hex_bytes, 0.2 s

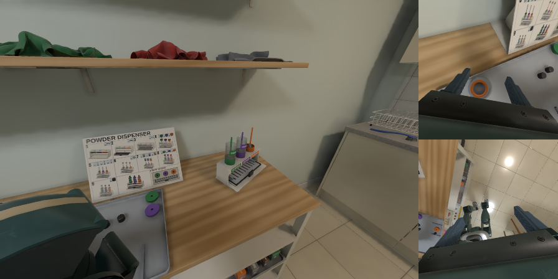R 422 57 75, 0 100 0, 83 0 -56, 110. L -656 427 319, 17 76 63, 97 -1 -25, 78. Base. Head 34 27. Camera 554, 0 45 89, 100 0 0

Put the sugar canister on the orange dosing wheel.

80080080080080080000076077E7947F57EE7EB4A3800800800800800
